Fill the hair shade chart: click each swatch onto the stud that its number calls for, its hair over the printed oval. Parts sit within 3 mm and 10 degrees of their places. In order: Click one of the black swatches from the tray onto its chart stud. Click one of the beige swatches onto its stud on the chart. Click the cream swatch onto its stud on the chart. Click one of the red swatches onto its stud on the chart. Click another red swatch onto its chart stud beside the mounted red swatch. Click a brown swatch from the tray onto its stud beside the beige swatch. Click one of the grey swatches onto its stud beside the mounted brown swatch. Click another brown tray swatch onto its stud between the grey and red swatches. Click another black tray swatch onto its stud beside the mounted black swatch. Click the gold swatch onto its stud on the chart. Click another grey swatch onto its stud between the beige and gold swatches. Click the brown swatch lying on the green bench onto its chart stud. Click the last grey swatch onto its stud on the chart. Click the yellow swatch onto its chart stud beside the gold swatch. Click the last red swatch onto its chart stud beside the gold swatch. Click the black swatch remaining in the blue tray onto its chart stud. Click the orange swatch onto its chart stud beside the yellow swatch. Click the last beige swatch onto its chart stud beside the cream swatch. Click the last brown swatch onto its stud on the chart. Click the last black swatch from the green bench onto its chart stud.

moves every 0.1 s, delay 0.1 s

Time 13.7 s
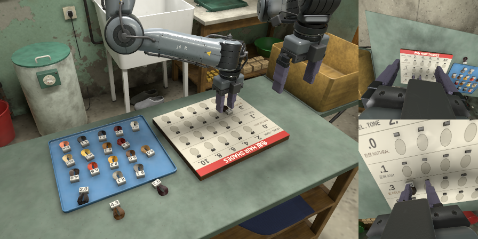C539 R540651454500600500415500448038e466573431 L574598408500600500410500456094e579575493

R456497470500498501500
R456498469500498501500e460486479
R457499470500498500500
R456500469500497500500
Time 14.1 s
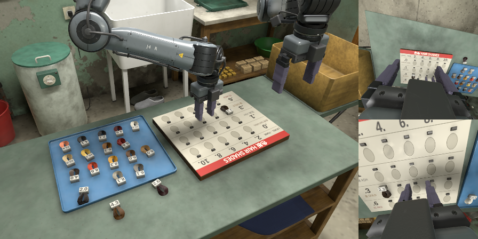C539 R521650440500600500416500445038e448569423 L574598408500600500410500456094e579575493

R456501469
R457502470500498500500
R457503470500498500500e465471482
R456504469500498500500
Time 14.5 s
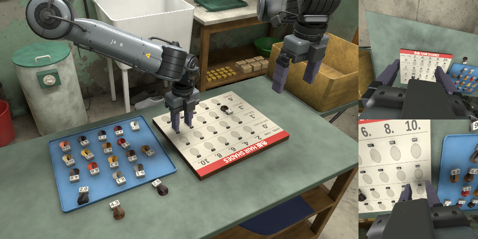C539 R502651427500600500418500442038e430559415 L574598408500600500410500456094e579575493

R458506470500498500500
R461508473500498500500
R469511479500498500500
R478513484
